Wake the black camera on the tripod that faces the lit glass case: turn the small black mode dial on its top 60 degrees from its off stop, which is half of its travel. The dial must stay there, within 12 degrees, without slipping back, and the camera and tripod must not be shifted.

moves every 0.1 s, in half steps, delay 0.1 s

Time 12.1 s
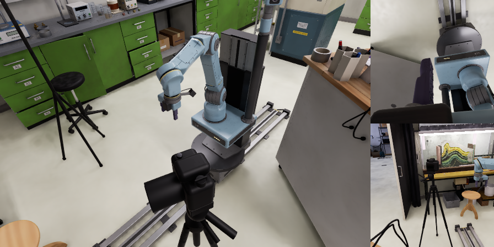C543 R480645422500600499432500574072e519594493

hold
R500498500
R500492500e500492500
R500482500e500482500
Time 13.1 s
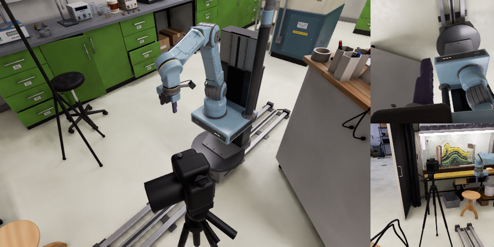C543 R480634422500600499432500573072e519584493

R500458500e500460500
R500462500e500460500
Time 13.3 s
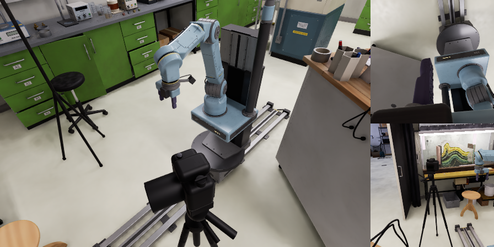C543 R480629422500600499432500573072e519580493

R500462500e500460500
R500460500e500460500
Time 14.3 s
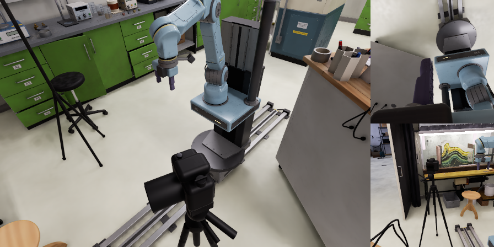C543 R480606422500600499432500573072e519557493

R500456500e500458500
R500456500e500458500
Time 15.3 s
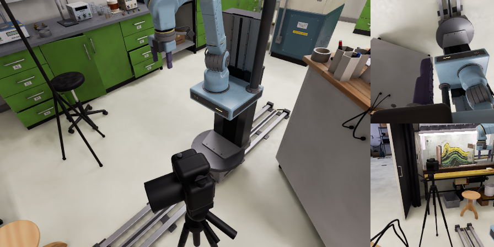C543 R480584422500600499432500573072e519535493

R500464500e500460500
R500470500e500460500
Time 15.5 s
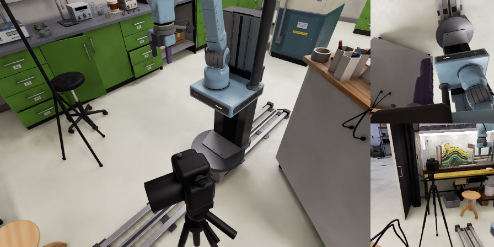C543 R480579422500600499432500574072e519530493

R500476500e500466500
R500486500e500480500
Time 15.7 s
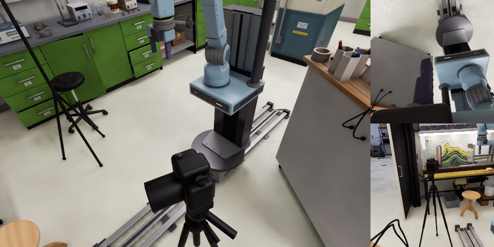C543 R480576422500600499432500573072e519526493

R500494500
hold
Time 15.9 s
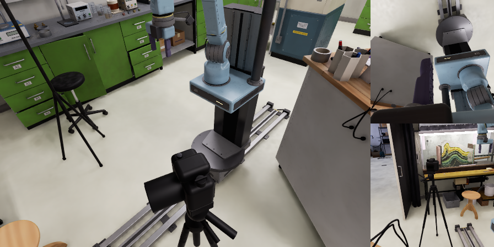C543 R480574422500600499432500574072e519523493

hold
hold
hold
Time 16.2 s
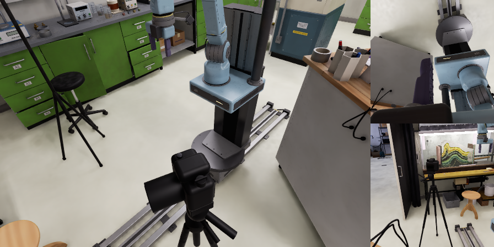C543 R480574422500600499432500574072e519523493

B504500503
B512500509
B521500516
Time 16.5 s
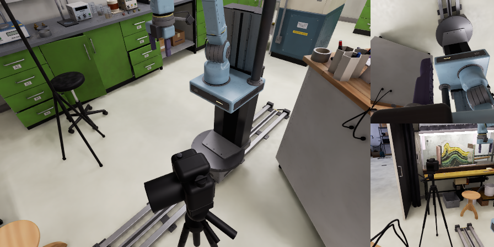C543 R480574421500600499432500573072e519523493

B529500522
B536500528
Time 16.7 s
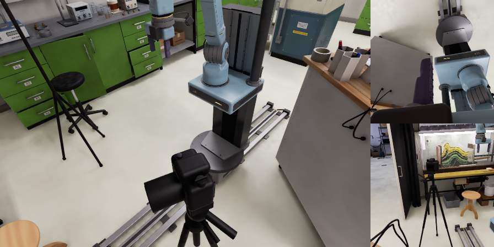C543 R480574417500600499430500572072e517523489

B543498533
B549497538
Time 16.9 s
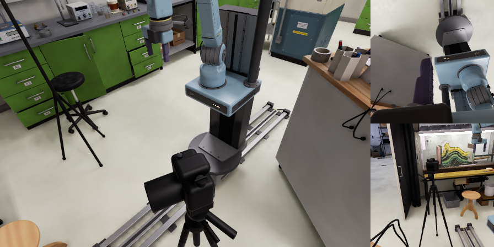C543 R479574409500600499427500569072e513523483

B556496542
B561493546
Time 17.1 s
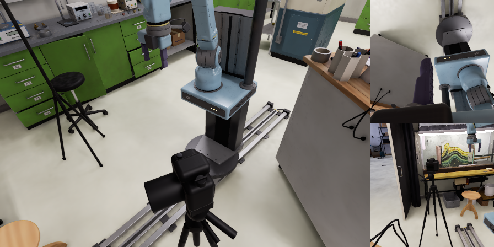C543 R478574399500600499424500565072e508523474

B563490548
B566487550
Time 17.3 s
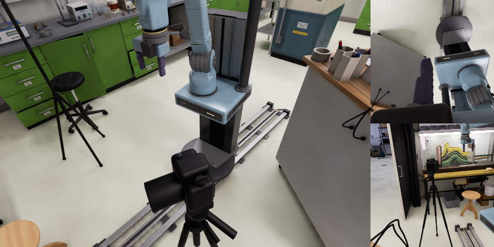C543 R477574386500600500419500559072e502523464

B567485551
B567483552
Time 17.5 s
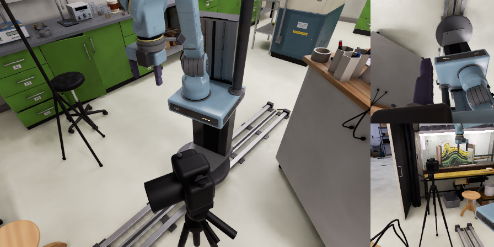C543 R476574373500600499415500553072e494523452

B565480551
B562477549
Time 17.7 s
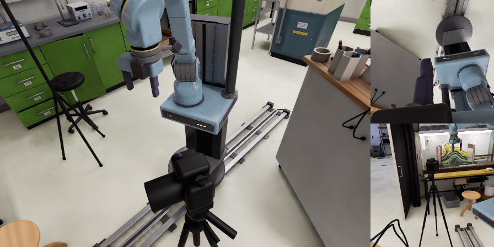C543 R475574360500600500411500546072e487523440

B558476548
B553477544
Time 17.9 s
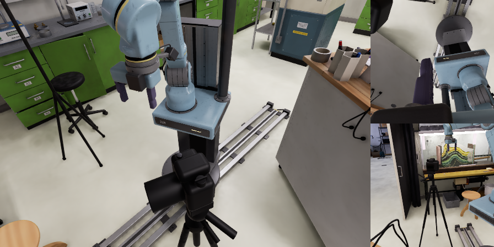C543 R474574348500600500408500539072e480523430

B548477541
R500500500 B543477537
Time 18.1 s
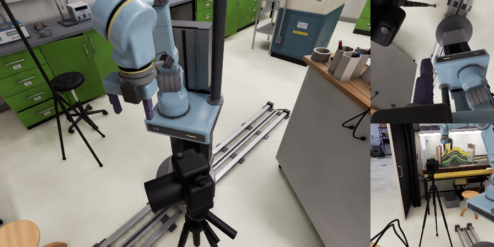C543 R474574339500600500405500532072e474523420

B536479532
B528483526
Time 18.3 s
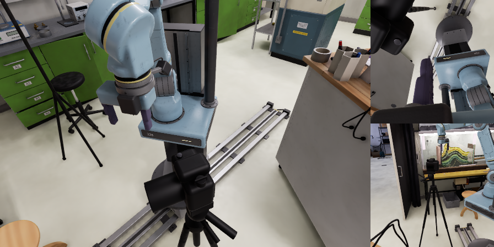C543 R474574331500600500404500527072e469523413

B522486521
B516489515
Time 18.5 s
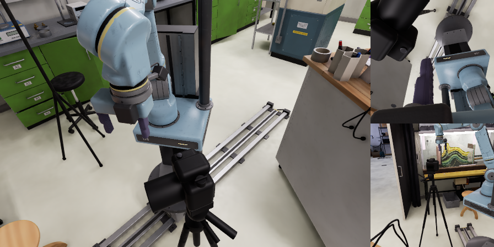C543 R474574326500600500403500523072e466523407

B508494507
hold
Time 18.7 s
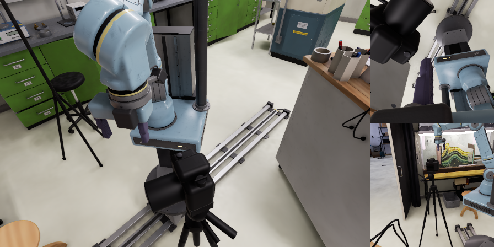C543 R473574323500600500402500520072e464523404

hold
hold
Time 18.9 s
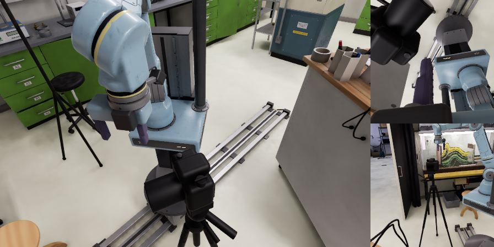C543 R473574323500600500402500520072e463523404

hold
hold
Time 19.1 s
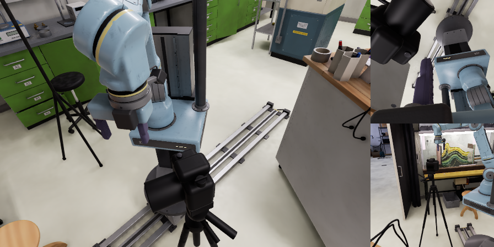C543 R474574323500600500402500520072e464523404

hold
R505500497500506500460
R509502494500510500460
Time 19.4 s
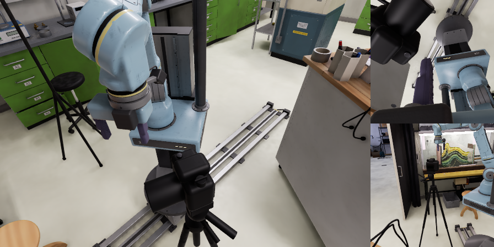C543 R473574323500600500402500520072e463523404

R512504490500512500460
R512502492500512500460
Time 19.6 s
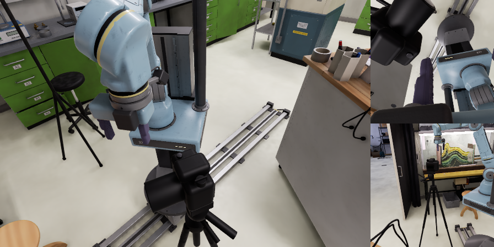C543 R474574322500600500403500524062e464523403

R507500495500508500460
R502500498500502500473
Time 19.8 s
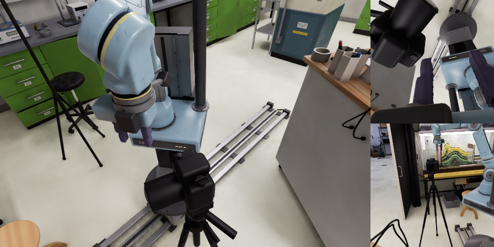C543 R476574321500600499404500528035e464524402

hold
hold
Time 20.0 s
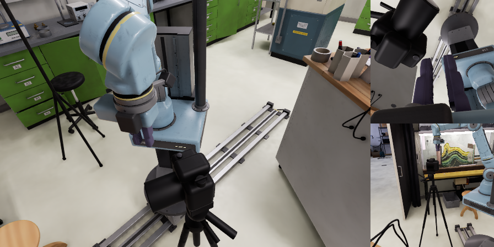C543 R476574321500600499404500529007e465524402

R509502498500508500500
R520504491500518500500
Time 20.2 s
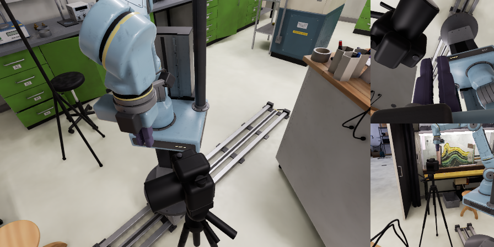C543 R476574321500600499404500529006e465524402

R531506487500526500500
R537506484500532500500
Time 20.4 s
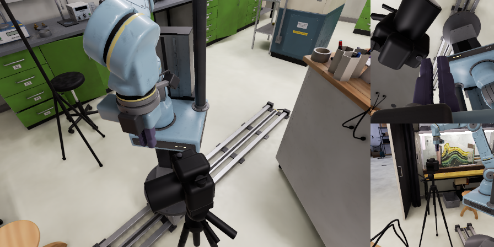C543 R478575320500600499406500535006e466524401

R540506483500534500500
R538508481500536500500
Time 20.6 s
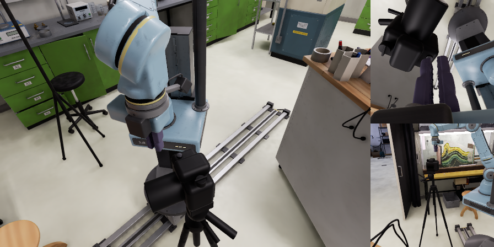C543 R482575319500600499411500546006e467525399

R538508481500536500500
R540508483500536500500
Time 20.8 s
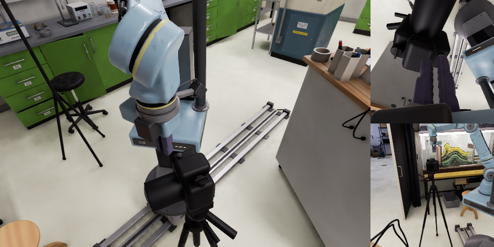C543 R486576317500600500419500558006e470527397

R540510483500534500500
R540512483500534500500
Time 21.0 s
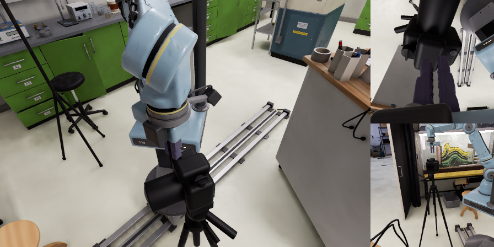C543 R491577315500600500427500569006e472528394

R538512482500536500500
R535514484500536500500
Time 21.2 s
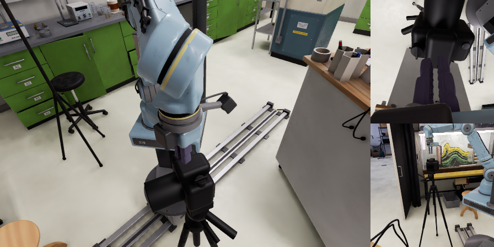C543 R495578313500600500437500577006e475530392

R533512486500530500500
R526512489500524500500
